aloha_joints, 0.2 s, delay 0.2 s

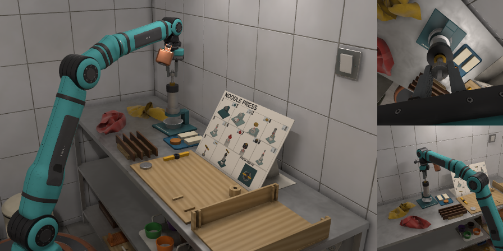R joints -34 23 61 0 96 151, 743 457 283, 0 0 -100, 89 -45 0, 27. Camera 171 -1348 767, 32 87 -37, 94 -34 0
[-0.591, 0.407, 1.057, -0.005, 1.673, 2.627, 0.24]

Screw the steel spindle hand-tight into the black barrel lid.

[-0.592, 0.408, 1.054, -0.005, 1.677, 2.630, 0.47]
